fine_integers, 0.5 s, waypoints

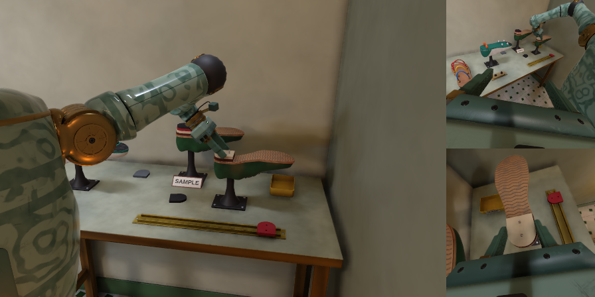R 263 -708 193, -48 -49 -73, -71 71 -1, 56. L 405 96 346, 6 -94 -33, -100 -4 -7, 110. Base. Camera -555 -99 576, 75 -56 -34, -59 -81 2
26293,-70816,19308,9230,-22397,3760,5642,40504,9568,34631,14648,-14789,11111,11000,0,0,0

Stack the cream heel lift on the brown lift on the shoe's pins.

26339,-70833,19267,9261,-22430,3677,8542,40511,9555,34624,14647,-14790,11112,11000,-4,-1,0
